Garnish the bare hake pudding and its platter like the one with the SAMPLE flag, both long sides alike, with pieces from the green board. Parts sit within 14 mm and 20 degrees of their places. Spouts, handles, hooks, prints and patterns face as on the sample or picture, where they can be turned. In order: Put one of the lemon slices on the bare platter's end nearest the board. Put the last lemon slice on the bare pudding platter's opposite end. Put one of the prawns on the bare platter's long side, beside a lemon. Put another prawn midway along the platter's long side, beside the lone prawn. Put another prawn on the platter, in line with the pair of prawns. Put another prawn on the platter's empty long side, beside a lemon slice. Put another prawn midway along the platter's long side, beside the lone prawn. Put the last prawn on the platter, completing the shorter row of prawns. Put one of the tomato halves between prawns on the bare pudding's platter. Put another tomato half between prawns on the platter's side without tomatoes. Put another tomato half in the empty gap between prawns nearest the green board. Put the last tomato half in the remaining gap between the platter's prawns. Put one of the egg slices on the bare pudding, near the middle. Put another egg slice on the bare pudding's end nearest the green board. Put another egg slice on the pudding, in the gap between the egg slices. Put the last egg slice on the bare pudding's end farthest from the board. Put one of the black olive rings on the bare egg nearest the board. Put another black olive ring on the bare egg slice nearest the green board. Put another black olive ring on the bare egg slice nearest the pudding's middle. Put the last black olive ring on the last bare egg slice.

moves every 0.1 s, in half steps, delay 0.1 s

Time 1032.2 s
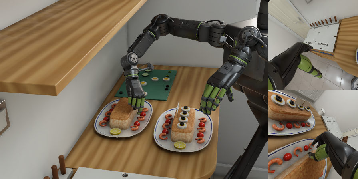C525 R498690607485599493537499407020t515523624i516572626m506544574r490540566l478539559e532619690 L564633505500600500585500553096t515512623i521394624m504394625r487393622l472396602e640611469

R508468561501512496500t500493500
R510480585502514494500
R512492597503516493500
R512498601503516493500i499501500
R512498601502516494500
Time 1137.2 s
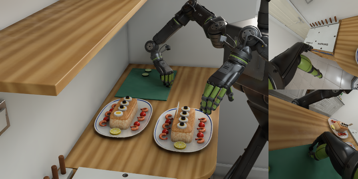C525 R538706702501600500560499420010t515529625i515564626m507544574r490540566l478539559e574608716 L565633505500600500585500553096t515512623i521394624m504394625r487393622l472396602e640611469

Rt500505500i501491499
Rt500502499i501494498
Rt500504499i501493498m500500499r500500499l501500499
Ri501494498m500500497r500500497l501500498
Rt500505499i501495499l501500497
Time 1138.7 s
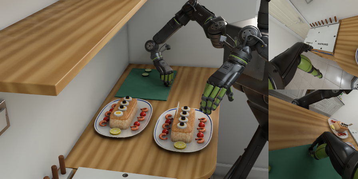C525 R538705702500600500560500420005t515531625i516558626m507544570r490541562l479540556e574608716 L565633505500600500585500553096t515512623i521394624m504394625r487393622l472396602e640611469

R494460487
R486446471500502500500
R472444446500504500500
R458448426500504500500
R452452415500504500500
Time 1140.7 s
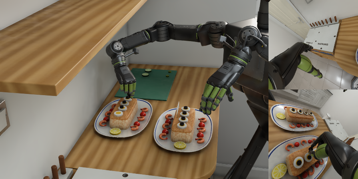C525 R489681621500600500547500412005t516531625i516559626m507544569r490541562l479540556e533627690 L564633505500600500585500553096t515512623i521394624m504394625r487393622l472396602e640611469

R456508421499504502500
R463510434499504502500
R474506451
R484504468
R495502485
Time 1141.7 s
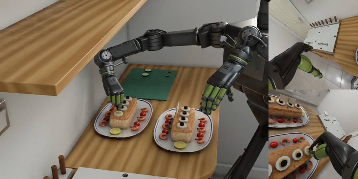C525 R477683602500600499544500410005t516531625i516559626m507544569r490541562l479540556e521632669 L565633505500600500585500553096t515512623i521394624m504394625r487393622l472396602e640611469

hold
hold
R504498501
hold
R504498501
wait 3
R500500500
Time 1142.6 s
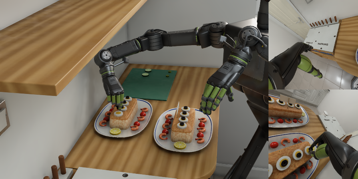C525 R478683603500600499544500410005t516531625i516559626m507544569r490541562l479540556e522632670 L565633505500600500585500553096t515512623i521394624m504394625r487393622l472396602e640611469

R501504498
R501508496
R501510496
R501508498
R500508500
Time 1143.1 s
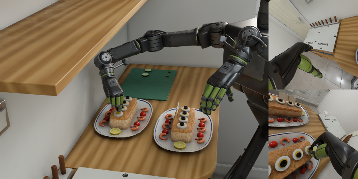C525 R477686602500600499544500410005t516531625i516559626m507544569r490541562l479540556e521633669 L565633505500600500585500553096t515512623i521394624m504394625r487393622l472396602e640611469

R502508501
R504510500
R504510500
R503510499
R502498501
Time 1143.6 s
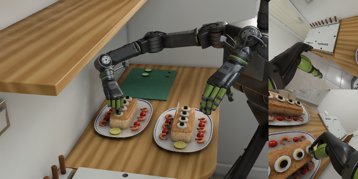C525 R477688602500600499544499410005t516531625i516558626m507544569r490541562l479540556e521634668 L565633505500600500585500553096t515512623i521394624m504394625r487393622l472396602e640611469

hold
hold
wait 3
Rt500504499
Rt500502499i500498499
R502496501t500499500i500501500
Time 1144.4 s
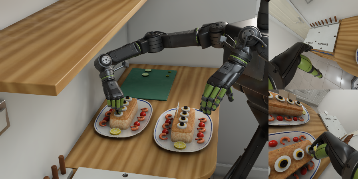C525 R477688602500600499544500410005t516531625i516558626m507544569r490541562l479540556e521634668 L565633505500600500585500553096t515512623i521394624m504394625r487393622l472396602e640611469

Rt500497500i500503500
Rt500495500i499505500
Rt500490500i499512499m500500502r500500502l500500501
Rt500494500i500510499l500499502
Rt500498500i500506500r500499503l500499503
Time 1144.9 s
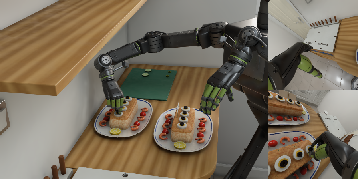C525 R477688602500600499544500410013t516526625i515564626m507544569r490541562l479540556e521634668 L565633505500600500585500553096t515512623i521394624m504394625r487393622l472396602e640611469

Ri500501500m499500502r500500502
Rm499500502r500500502
Rl501500501
R502484501t499501500m500500502
R502466501
R503442508
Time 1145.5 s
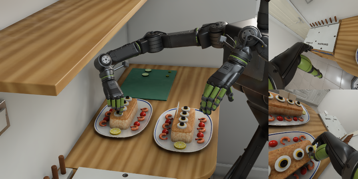C525 R477687602500600499544500410018t516524625i515570626m506544573r490540566l479539559e521634668 L564633505500600500585500553096t515512623i521394624m504394625r487393622l472396602e640611469

R506424517m500500501
R508414524
R507416526
R506430524
R504448517
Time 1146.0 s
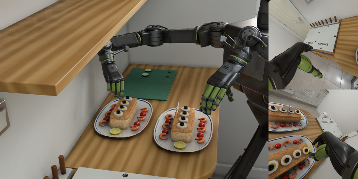C525 R478668607499600499544500410017t515524625i515570626m506543574r490540566l479539559e522627673 L565633505500600500585500553096t515512623i521394624m504394625r487393622l472396602e640611469

R503470510
hold
hold
hold
hold
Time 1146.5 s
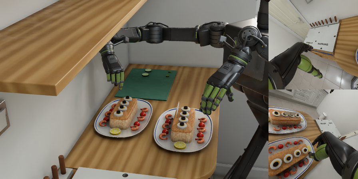C525 R478661609500600499544500410017t515524625i515570626m506543574r490540566l479539559e523625674 L564633505500600500585500553096t515512623i521394624m504394625r487393622l472396602e640611469

hold
hold
hold
hold
hold
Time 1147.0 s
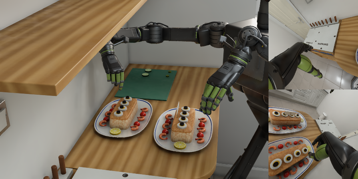C525 R478661609500600499544500410017t515524625i515570626m506543574r490540566l479539559e523625674 L565633505500600500585500553096t515512623i521394624m504394625r487393622l472396602e640611469

done
